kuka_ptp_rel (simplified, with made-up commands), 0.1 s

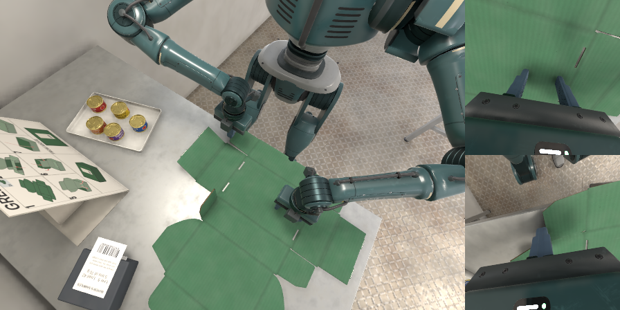R joints 68 34 -109 122 -122 76 -79, 284 -102 27, 0 -1 -100, 11 99 -1, 0. L joints 66 40 -95 96 68 -72 54, 434 175 15, 1 0 -100, 11 99 0, 55. Torso joints 450. Base. Camera 646 51 670, -41 -15 -90, -47 88 6

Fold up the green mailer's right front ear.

R: PTP_REL {A1 0.77, A2 -0.42, A3 0.79, A4 0.60, A5 1.19, A6 0.94, A7 0.42}
R: GRIP(0.3)
L: GRIP(55.7)
